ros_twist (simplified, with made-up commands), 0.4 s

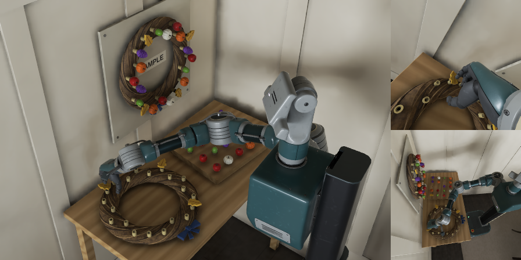R 672 63 91, 3 1 -100, 99 -11 3, 35, tips 15 12 124, 14 81 126, 6 43 74, -10 40 66, -22 39 59. Base. Camera -247 903 1317, 43 -65 -62, -83 -56 0

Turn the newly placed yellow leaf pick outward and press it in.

twist: {linear: {x: -0.009, y: 0.000, z: -0.035}, angular: {x: -0.01, y: 0.01, z: 0.00}}
gripper: {position: 0.035}
thumb: {thumb_x: 0.000, thumb_y: 0.000, thumb_z: 0.000}
index: {index_x: 0.000, index_y: 0.000, index_z: 0.000}
middle: {middle_x: 0.000, middle_y: 0.000, middle_z: 0.000}
ring: {ring_x: 0.000, ring_y: 0.000, ring_z: 0.000}
little: {little_x: 0.000, little_y: 0.000, little_z: 0.000}
cmd_vel: {linear: {x: 0.000, y: 0.000}, angular: {z: 0.000}}
